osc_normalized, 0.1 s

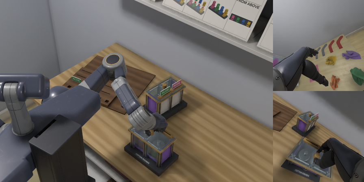R -197 -443 164, 11 -7 -99, -21 -98 4, 8, tips 15 30 124, 15 61 126, 6 45 63, -10 43 56, -21 40 52. L 544 -43 257, 0 0 -100, -100 0 0, 96, tips 15 12 123, 21 -106 124, 4 -106 125, -13 -107 122, -28 -104 102. Base. Camera -668 465 1292, 39 -64 -66, -85 -53 1

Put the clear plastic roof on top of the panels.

[0.001, -0.002, -0.010, 0.000, 0.000, 0.000, 1.00, 0.000, 0.000, 0.000, 0.000, 0.000, 0.000, 0.000, 0.000, 0.000, 0.000, 0.000, 0.000, 0.000, 0.000, 0.000, 0.000, 0.000, 0.000, 0.000, 0.000, 0.000, -1.00, 0.000, 0.000, 0.000, 0.000, 0.000, 0.000, 0.000, 0.000, 0.000, 0.000, 0.000, 0.000, 0.000, 0.000, 0.000, 0.000, 0.000, 0.000]
